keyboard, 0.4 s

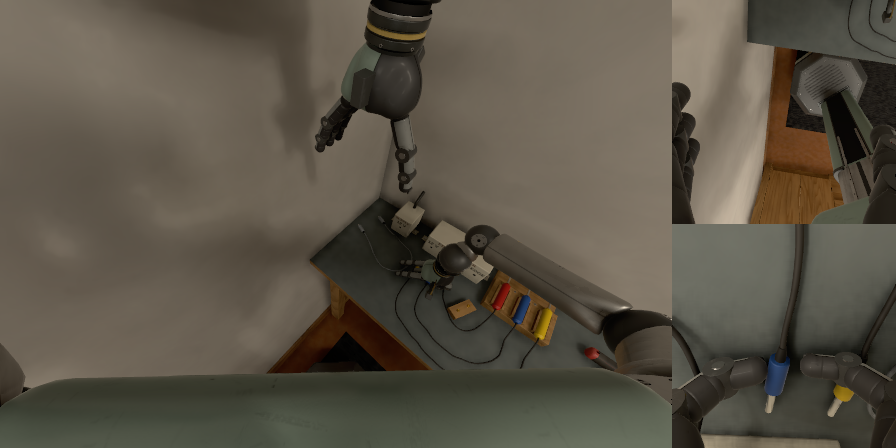R 318 751 315, 3 99 14, -88 -4 47, 21, tips 0 -20 128, 23 103 129, 0 19 130, -23 102 129. L 46 217 294, -8 99 6, 76 10 -64, 126, tips 0 76 145, 23 -74 147, 0 -74 147, -23 -74 147. Base. Camera 752, 0 80 61, 100 0 0

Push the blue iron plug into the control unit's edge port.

R> d1 w2 x11 thumb 0 4 0 middle 0 -7 1
